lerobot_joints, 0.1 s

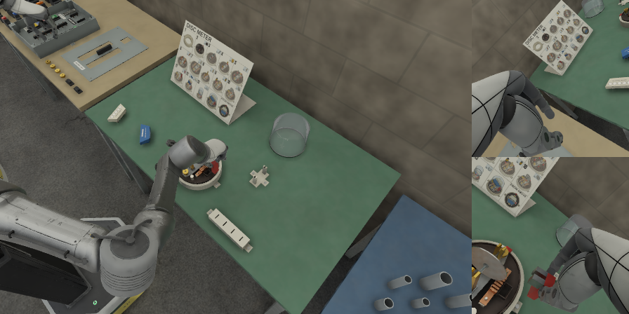R joints 47 80 -71 113 39 -43 66, 628 -397 163, 0 0 -100, 100 5 0, 8, tips 16 34 134, 17 66 135, 7 48 68, -11 47 60. L joints 68 107 -78 127 94 -35 6, 526 439 315, 0 0 -100, -87 50 0, 12, tips 15 -31 134, 16 -71 135, 7 -47 80, -11 -43 71. Torso joints 868. Base. Camera 286 -822 1044, 39 37 -84, 69 -73 1
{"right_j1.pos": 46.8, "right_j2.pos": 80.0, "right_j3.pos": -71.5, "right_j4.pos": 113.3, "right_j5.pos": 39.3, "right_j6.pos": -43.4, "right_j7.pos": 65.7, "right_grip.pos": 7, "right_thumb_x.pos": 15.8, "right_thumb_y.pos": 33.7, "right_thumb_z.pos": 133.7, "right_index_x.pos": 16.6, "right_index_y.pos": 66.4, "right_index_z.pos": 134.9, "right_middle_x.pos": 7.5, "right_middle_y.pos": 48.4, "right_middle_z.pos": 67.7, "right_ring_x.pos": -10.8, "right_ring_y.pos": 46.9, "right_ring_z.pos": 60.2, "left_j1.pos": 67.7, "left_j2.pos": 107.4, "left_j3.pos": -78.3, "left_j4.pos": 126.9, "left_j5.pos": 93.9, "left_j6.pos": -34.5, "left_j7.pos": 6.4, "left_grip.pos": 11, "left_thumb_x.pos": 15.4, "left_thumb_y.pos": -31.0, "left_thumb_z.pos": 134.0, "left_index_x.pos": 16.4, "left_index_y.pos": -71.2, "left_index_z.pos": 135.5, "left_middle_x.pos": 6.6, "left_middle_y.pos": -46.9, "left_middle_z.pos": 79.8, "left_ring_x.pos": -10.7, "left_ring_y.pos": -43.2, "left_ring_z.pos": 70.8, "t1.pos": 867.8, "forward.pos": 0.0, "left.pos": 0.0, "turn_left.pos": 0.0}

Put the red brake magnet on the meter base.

{"right_j1.pos": 45.2, "right_j2.pos": 77.4, "right_j3.pos": -70.5, "right_j4.pos": 114.6, "right_j5.pos": 35.0, "right_j6.pos": -48.0, "right_j7.pos": 71.9, "right_grip.pos": 0, "right_thumb_x.pos": 15.8, "right_thumb_y.pos": 49.7, "right_thumb_z.pos": 128.7, "right_index_x.pos": 19.1, "right_index_y.pos": 51.0, "right_index_z.pos": 129.7, "right_middle_x.pos": 7.4, "right_middle_y.pos": 47.9, "right_middle_z.pos": 68.1, "right_ring_x.pos": -10.8, "right_ring_y.pos": 46.3, "right_ring_z.pos": 60.3, "left_j1.pos": 67.7, "left_j2.pos": 107.4, "left_j3.pos": -78.3, "left_j4.pos": 126.9, "left_j5.pos": 93.8, "left_j6.pos": -34.5, "left_j7.pos": 6.4, "left_grip.pos": 11, "left_thumb_x.pos": 15.1, "left_thumb_y.pos": -31.5, "left_thumb_z.pos": 133.9, "left_index_x.pos": 16.2, "left_index_y.pos": -70.7, "left_index_z.pos": 135.4, "left_middle_x.pos": 6.5, "left_middle_y.pos": -47.0, "left_middle_z.pos": 80.0, "left_ring_x.pos": -10.7, "left_ring_y.pos": -43.1, "left_ring_z.pos": 70.8, "t1.pos": 867.9, "forward.pos": 0.1, "left.pos": -0.1, "turn_left.pos": 0.0}
